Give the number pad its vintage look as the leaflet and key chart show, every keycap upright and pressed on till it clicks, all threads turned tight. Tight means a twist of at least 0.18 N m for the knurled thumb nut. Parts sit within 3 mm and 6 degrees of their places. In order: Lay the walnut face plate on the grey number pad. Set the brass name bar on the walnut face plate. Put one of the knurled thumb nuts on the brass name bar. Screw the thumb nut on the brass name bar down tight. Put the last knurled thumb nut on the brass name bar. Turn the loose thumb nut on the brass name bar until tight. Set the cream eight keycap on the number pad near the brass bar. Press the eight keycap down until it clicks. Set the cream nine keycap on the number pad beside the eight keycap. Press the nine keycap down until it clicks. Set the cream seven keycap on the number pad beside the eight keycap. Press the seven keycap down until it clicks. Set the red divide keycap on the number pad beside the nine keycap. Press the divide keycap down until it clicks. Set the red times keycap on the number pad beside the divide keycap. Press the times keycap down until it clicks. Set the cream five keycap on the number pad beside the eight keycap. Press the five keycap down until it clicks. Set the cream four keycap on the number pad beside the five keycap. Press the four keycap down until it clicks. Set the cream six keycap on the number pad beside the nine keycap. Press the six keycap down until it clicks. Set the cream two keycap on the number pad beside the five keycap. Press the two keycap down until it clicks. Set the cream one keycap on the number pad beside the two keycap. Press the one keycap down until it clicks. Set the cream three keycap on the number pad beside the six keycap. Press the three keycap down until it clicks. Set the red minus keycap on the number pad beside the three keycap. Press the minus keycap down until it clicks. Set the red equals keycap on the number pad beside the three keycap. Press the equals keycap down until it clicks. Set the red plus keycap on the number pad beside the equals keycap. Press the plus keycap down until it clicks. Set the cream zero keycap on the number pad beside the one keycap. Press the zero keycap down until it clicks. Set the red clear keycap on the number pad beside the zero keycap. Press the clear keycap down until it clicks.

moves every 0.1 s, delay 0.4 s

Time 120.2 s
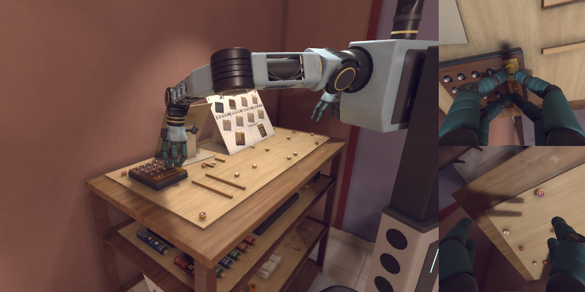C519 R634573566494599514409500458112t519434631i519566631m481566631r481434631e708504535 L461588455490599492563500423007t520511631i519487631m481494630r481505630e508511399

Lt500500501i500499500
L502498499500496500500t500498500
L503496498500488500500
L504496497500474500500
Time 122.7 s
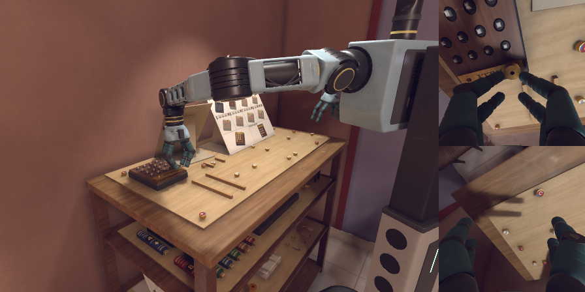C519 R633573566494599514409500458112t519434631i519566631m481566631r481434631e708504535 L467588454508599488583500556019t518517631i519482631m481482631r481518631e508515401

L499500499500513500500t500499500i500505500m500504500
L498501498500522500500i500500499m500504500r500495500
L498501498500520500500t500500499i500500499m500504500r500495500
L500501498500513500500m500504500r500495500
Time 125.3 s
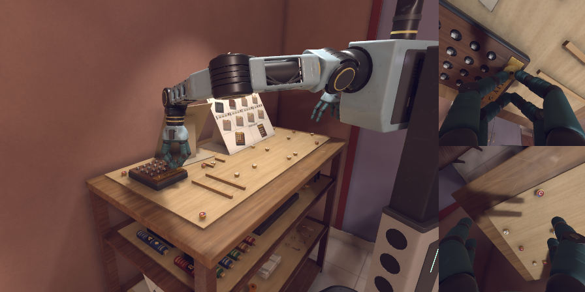C519 R633573566494599514409500458112t519435631i519565631m481565631r481435631e708504535 L464588453498599486599500488007t520511631i519488631m481493630r481503629e508514400

Rt500511500i500489500m500489500r500511500 Lt499506501i500492501
Rt500511500i500489500m500489500r500511500 Lt499501500i500497500
Rt500511500i500489500m500489500r500511500 Li500501500
Rt500511500i500489500m500489500r500511500 Lm500499500
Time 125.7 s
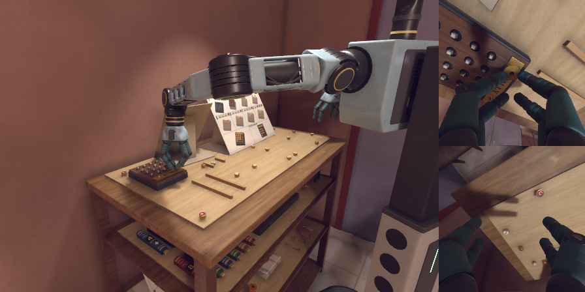C519 R633573566494599514409500458085t519450631i519551632m481551632r481449632e708504535 L464589453498599486599500487019t519519630i519483630m481485630r481515630e508514400

Rt500510500i500489500m500489500r500511500
Rt500505500i500494500m500494500r500506500
Rt500504499i500495499m500495499r500505499
Rt500504499i500495499m500495499r500505499
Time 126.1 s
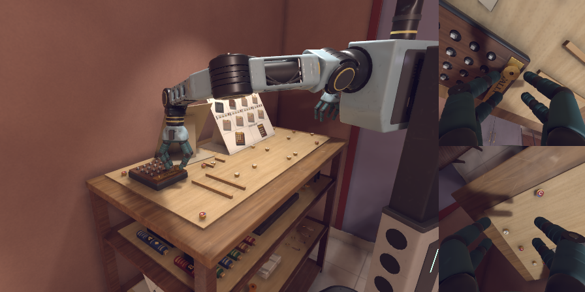C519 R633573566494599514409500458062t519462631i519540632m481540632r481460632e708504535 L464589453498599486599500487032t518524631i519476631m481478631r481523631e508514400

R502498499t500509498i500488497m500488497r500512497 L501497500
R504489494t500502499i500496499m500496499r500504499 L503486500
R508478487t500498500i500500501m500500501r500500501 L507473501
R512463478 L522460504
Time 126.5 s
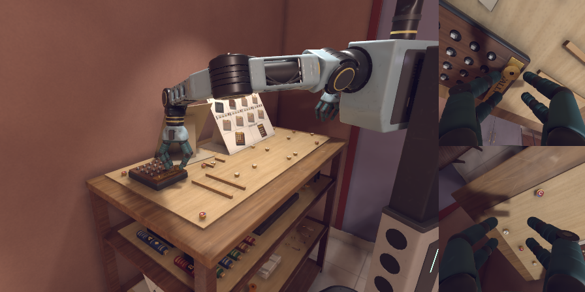C519 R633573566494599514409500458041t519472631i519530632m481530632r481470632e708504535 L464589453498599486599500487030t518523631i519477631m481477631r481523631e508514400

R515453472t500497501i500503501m500503501r500497501 L539453508
R517447470 L556453511
R517448470 L566455513499500500500
R514456475 L572458515
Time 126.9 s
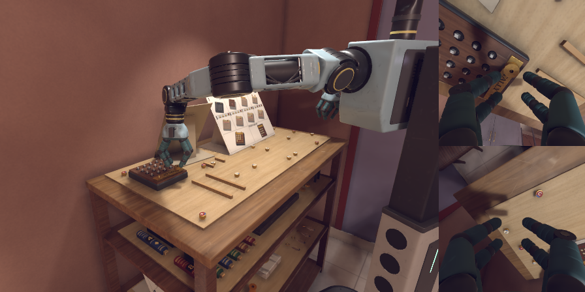C519 R634571565494599514409500458030t519477630i519523630m481523630r481477630e710503534 L464585454498599486599500487030t518523631i519477631m481477631r481523631e508512400

R511467480 L573460516e505489493
R507480488 L574461516e501500498
L573461516e496511504
L570462514e490527512
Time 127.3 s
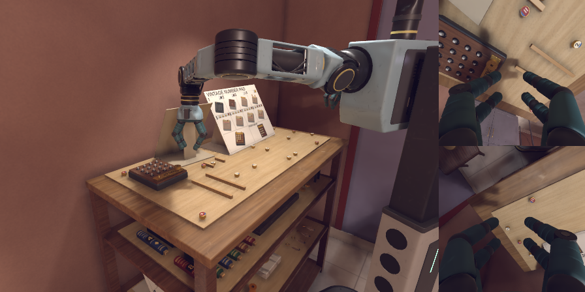C519 R639555556493599514409500458036t519474631i519526631m481526631r481474631e717500530 L479571457497599486599501487030t518523631i519477631m481477631r481523631e510501395

L565466513499500499500e485543523
L552472510e485547529
L538479507e489541529
R500499499 L523487504e493528522
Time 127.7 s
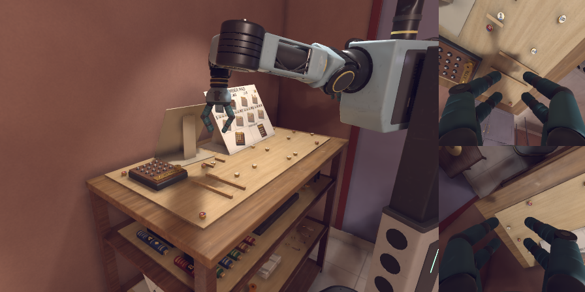C519 R641546551494599514409500458036t519474631i519526631m481526631r481474631e719498527 L503558462497599486599501487030t518523631i519477631m481477631r481523631e511498394

hold
hold
hold
hold
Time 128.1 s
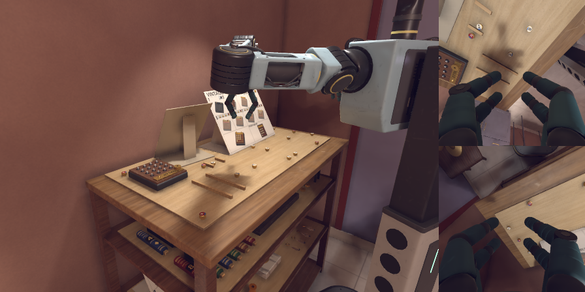C519 R641546551494599514409500458036t519474631i519526631m481526631r481474631e719498527 L521548466497599485599501487030t518523631i519477631m481477631r481523631e507511401

hold
hold
hold
R502500499
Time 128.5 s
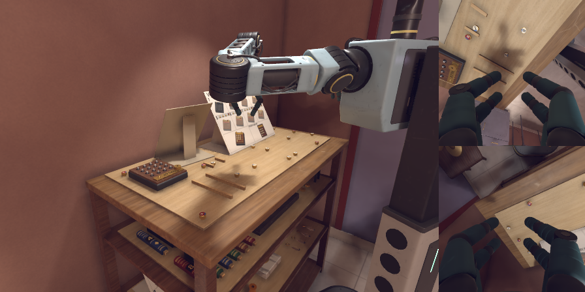C519 R641546551494599514409500458036t519474631i519526631m481526631r481474631e719498527 L523546467498599485599500487030t518523631i519477631m481477631r481523631e507514404

hold
hold
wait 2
B500500502
B500498508
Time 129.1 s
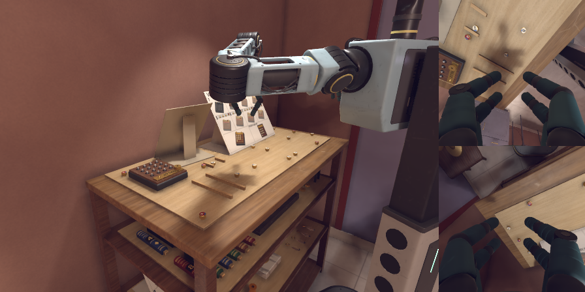C519 R641546551494599514409500458036t519474631i519526631m481526631r481474631e719498527 L523546467498599485599500487030t518523631i519477631m481477631r481523631e507514404

B500496517
B499493526
B499491535
B499489543
B500488551
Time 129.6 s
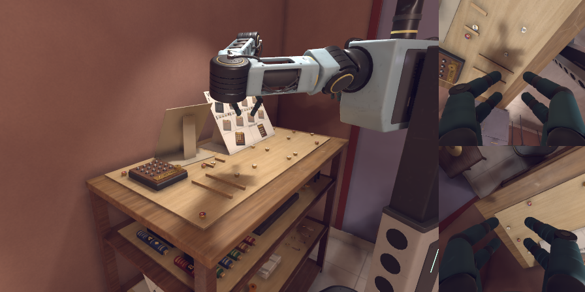C519 R641546551494599514409500457036t519474631i519526631m481526631r481474631e719498528 L523546466498599485599500487030t518523631i519477631m481477631r481523631e507514403

B500486558
B500484564
B499483569
B499482574
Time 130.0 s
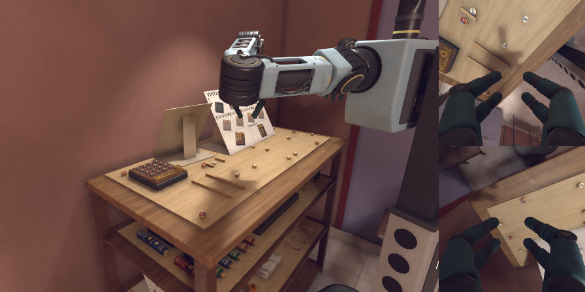C519 R632546552492599513414500448036t519474631i519526631m481526631r481474631e712498537 L524546456499599485600500498030t518523631i519477631m481477631r481523631e514514392

B499481578
B500480581
B500480583
B500480584
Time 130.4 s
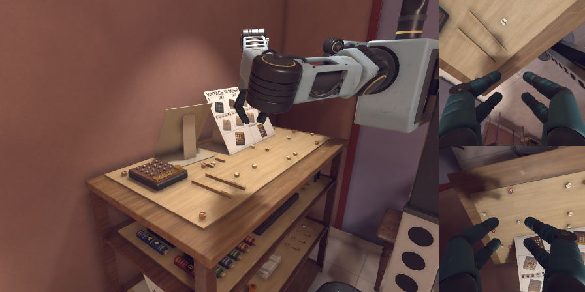C519 R616546553490599511425500433036t519474631i519526631m481526631r481474631e697498553 L527546438502599485599500516030t518523631i519477631m481477631r481523631e529514373

B500480583
B500480582
B499480580
B499481577
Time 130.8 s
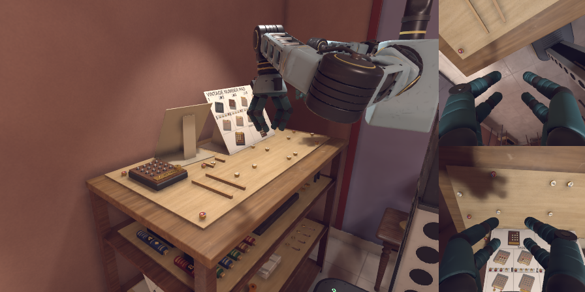C519 R598546550488599509441500419036t519474631i519526631m481526631r481474631e674498568 L535546419505599486593500536030t518523631i519477631m481477631r481523631e553514354

B499482573
B500483568
B500485562
B499487555
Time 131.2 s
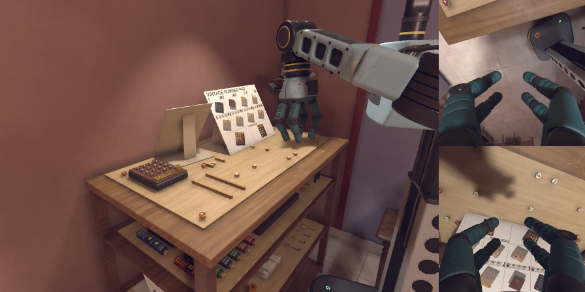C519 R575546540486599505465500406036t519474631i519526631m481526631r481474631e648498578 L550546397509599488580500560030t518523631i519477631m481477631r481523631e582514341

B499488548
B499490540
B500492532
L501500500 B500495523
